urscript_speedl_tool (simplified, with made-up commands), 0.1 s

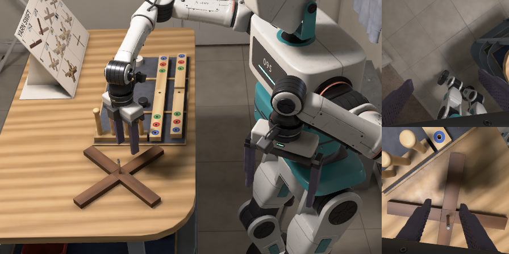R -221 1195 1334, 0 100 0, 70 0 -71, 55. L 165 966 919, 0 100 0, -89 0 46, 128. Base. Camera 1287, -2 65 76, 100 3 0

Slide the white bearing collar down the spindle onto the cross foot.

right: speedl(in_tool([0.102, -0.105, -0.215, 0.00, 0.00, 0.00]), a=5)
right: rq_move(145)
left: speedl(in_tool([0.000, 0.000, 0.000, 0.00, 0.00, 0.00]), a=5)
left: rq_move(0)
set_base([0.000, 0.000, 0.00])
